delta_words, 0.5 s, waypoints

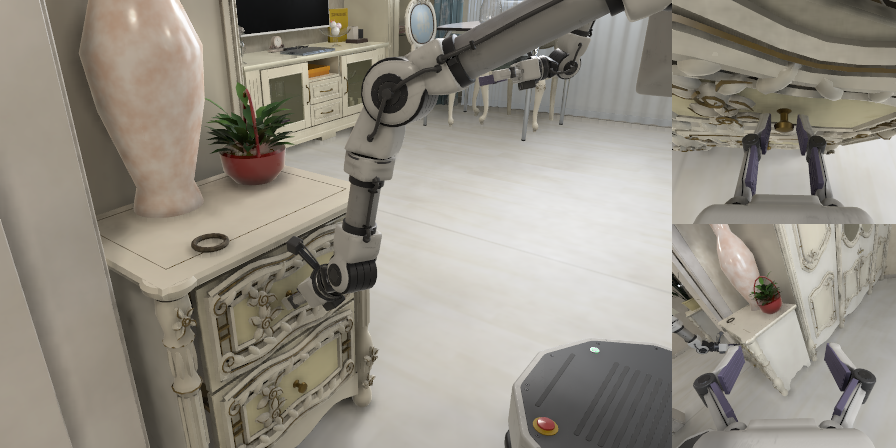R 390 244 1452, -98 14 -14, -10 28 95, 96. L -98 580 935, -51 60 62, 66 -19 73, 33. Camera 687, -1 41 91, 100 3 0

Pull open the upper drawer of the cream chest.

R right 0 L right 15 near 13 tipaway 0 close 33
